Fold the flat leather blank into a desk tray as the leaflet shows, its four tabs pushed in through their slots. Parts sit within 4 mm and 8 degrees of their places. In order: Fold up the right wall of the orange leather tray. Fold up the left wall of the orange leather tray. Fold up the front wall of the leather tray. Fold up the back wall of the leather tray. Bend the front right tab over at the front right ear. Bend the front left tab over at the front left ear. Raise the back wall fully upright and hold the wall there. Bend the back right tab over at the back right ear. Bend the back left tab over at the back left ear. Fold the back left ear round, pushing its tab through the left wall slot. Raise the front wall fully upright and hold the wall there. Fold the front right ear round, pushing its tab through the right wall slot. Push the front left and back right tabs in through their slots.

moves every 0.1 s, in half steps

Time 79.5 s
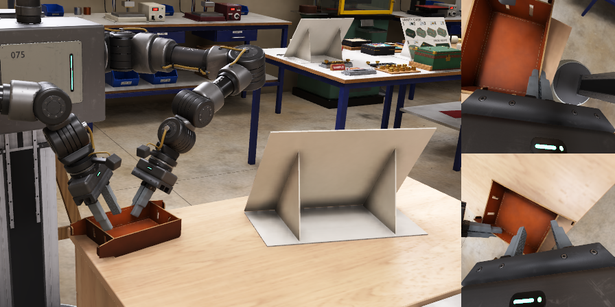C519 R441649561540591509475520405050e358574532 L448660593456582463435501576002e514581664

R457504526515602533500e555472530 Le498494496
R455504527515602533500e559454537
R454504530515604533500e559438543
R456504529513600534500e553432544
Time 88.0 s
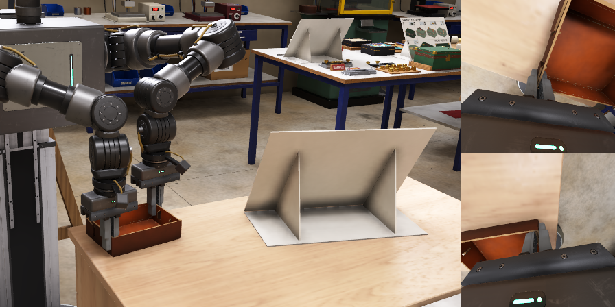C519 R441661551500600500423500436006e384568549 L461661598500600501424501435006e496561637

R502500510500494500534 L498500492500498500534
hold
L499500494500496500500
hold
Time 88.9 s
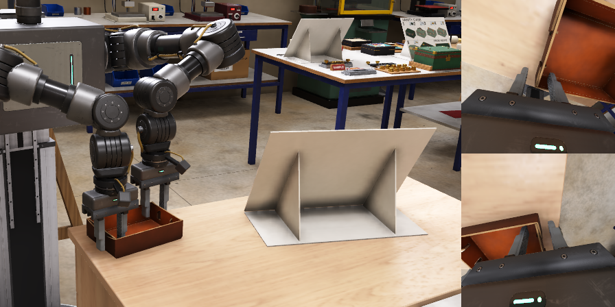C519 R442661553500600500425500434040e384567550 L461660597500600501425500434040e496561637

R491444504496500495500 L505442502492500493500
R479436507489500490500 L511430504485500487500e498438525
R461436516475500479500 L520430506474500477500
R444440521463500468500 L528440507466500469500
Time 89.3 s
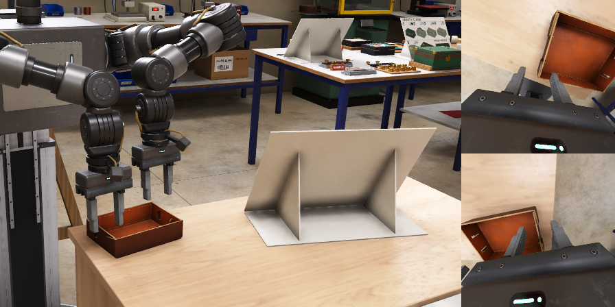C519 R439650553505600495425500434050e377558546 L462649597506600494425500434050e496550641

R437446525462500465500e442442480 L528450509463500467500
R441454525464500466500e466446498 L528458507463500468500
R455468521470500474500e488448512 L523468507470500474500
R467478515478500481500e505450524 L517476503478500481500
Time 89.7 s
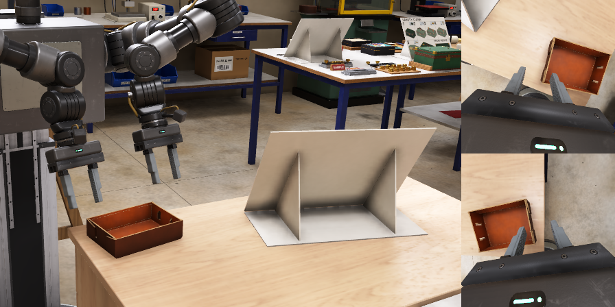C519 R427639559530590468425501434050e369547544 L468639599528590468425500434050e494542643

R482488508489500490500e508464523 L512488501488500488500
R490494502 Le484482494
R496498502498500501500 L500500500
hold
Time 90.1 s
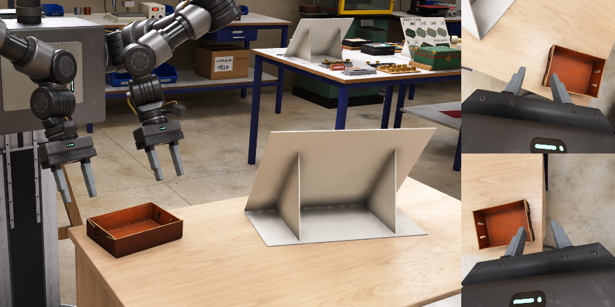C519 R424637560534587463425501434050e370542547 L470637599533587463425500434050e491539642

R501500502 L500498500
hold
hold
hold
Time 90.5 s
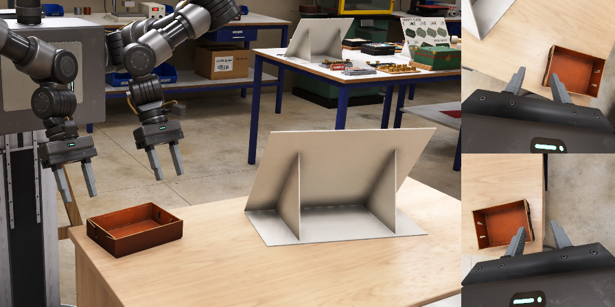C519 R425637560533587462425500434050e370542548 L470637599533587463425500434050e491539642

hold
hold
hold
hold
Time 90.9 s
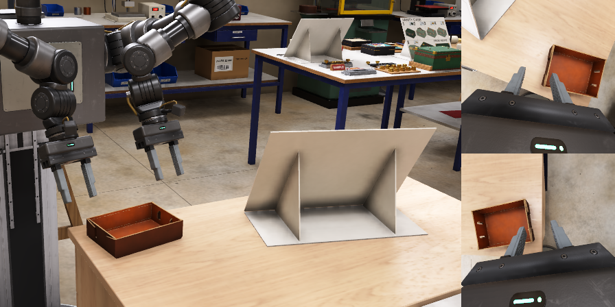C519 R424637560533587462425500434050e370542548 L470637599533587463425500434050e491539642

hold
hold
hold
hold
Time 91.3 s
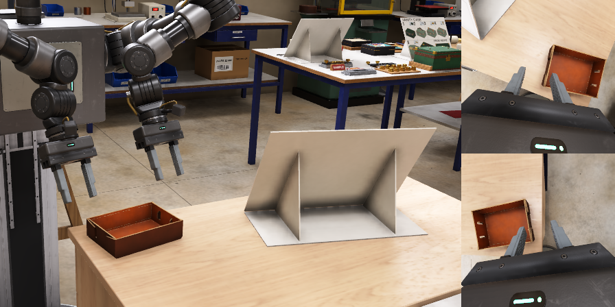C519 R424637560533587462425500434050e370542548 L470637599533587463425500434050e491539642

done
